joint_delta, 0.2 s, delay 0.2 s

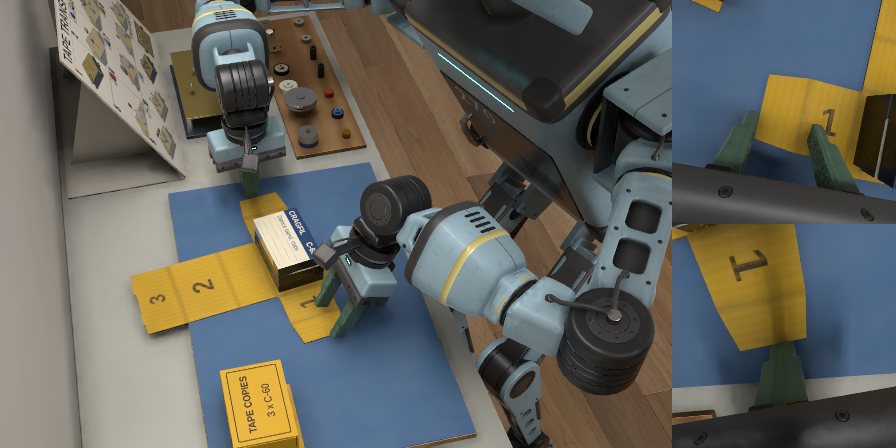R joints 114 42 -83 113 -93 95 -7, 467 -176 24, 0 -1 -100, 98 -22 0, 0. L joints 112 39 -84 121 -118 83 71, 505 114 28, 40 -12 -91, -20 -98 4, 48. Torso joints 355. Base. Camera 969 807 1046, -40 -58 -71, -83 56 0

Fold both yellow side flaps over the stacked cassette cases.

R497507501500499493465500 L496516497529490500536498 B500500500
